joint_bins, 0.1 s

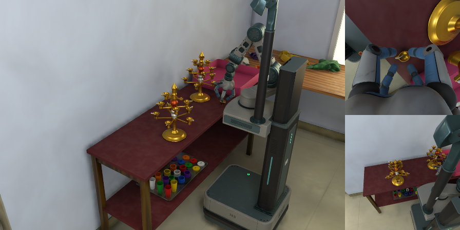R joints 107 -113 20 138 6 9 78, 331 -159 72, 22 -8 -97, 27 -95 14, 47, tips 0 -33 157, 33 0 157, 0 33 157, -32 0 157. Torso joints 593. Base. Camera -701 1896 1273, 50 -70 -51, -81 -58 0

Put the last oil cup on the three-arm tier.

128 129 129 128 128 127 127 74 128 128 128 128 128 128 128 128 128 128 128 128 128 128 128 128
